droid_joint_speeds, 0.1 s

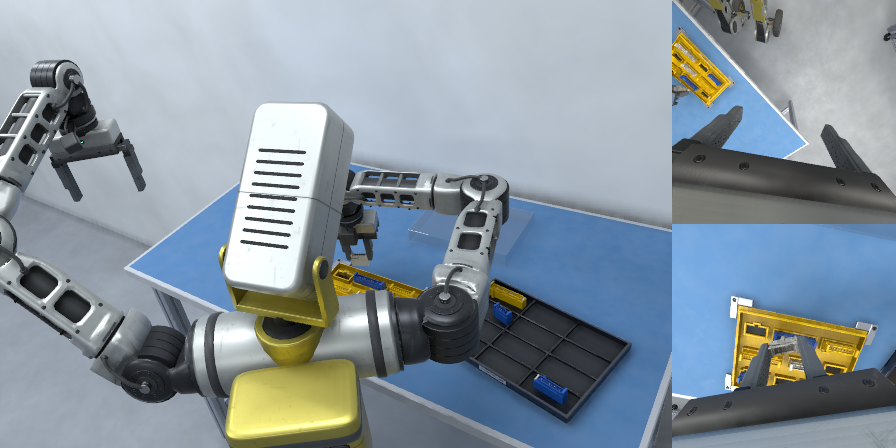R joints 93 27 -91 96 -97 89 82, 481 -88 99, 16 -4 -99, -23 -97 1, 38. L joints 169 42 -139 79 -43 116 -157, 347 328 440, 0 0 -100, 0 100 0, 110. Torso joints 384. Base. Camera -566 -153 927, 82 8 -57, -2 -99 -17

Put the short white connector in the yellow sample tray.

[-0.16, -0.65, -0.10, -0.83, -0.12, 0.01, 0.93, 1.00, 0.01, -0.01, 0.01, 0.01, 0.01, 0.00, 0.02, 0.00, 0.000, 0.000, 0.000, 0.00]
